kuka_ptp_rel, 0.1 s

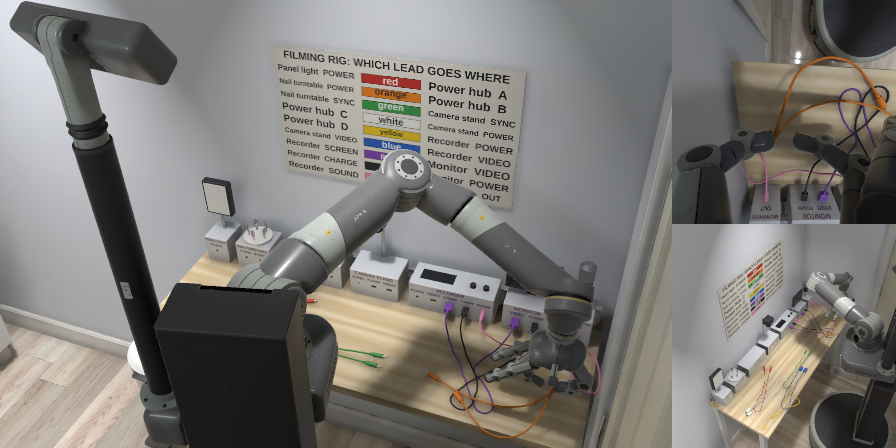R joints 28 79 -63 95 -73 -78 6, 279 -536 91, 9 2 -100, 23 97 4, 21, tips 0 -23 158, 30 125 157, 0 21 160, -30 125 157. Torso joints 857. Base. Camera -809 -318 1312, 79 17 -59, 16 -99 -6

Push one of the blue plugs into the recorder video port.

GRIP(20.9)
